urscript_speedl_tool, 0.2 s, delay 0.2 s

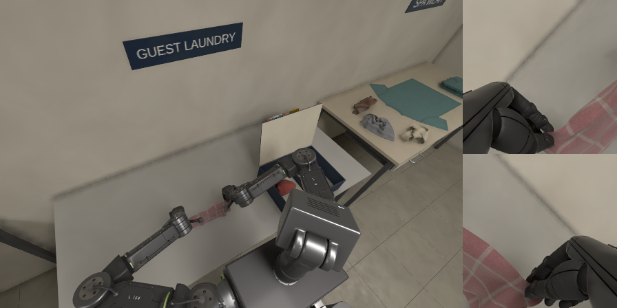R 24 939 488, 1 100 0, -52 0 85, 0, tips 14 34 106, 20 45 106, 4 42 107, -10 38 102, -24 39 92. L -177 939 384, 0 100 1, 40 1 -92, 0, tips 12 -32 105, 18 -42 105, 3 -41 105, -10 -39 102, -24 -40 92. Base. Camera 1116, 4 77 64, 100 -5 0

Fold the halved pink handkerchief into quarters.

speedl(in_tool([-0.006, 0.069, 0.005, -0.10, -0.01, 0.01]), a=5) # right
rq_move(255) # right
set_thumb([0.000, 0.000, 0.000]) # right
set_index([0.000, 0.000, 0.000]) # right
set_middle([0.000, 0.000, 0.000]) # right
set_ring([0.000, 0.000, 0.000]) # right
set_little([0.000, 0.000, 0.000]) # right
speedl(in_tool([-0.005, -0.072, 0.008, 0.11, 0.03, 0.00]), a=5) # left
rq_move(255) # left
set_thumb([0.000, 0.000, 0.000]) # left
set_index([0.000, 0.000, 0.000]) # left
set_middle([0.000, 0.000, 0.000]) # left
set_ring([0.000, 0.000, 0.000]) # left
set_little([0.000, 0.000, 0.000]) # left
set_base([0.000, 0.000, 0.00])
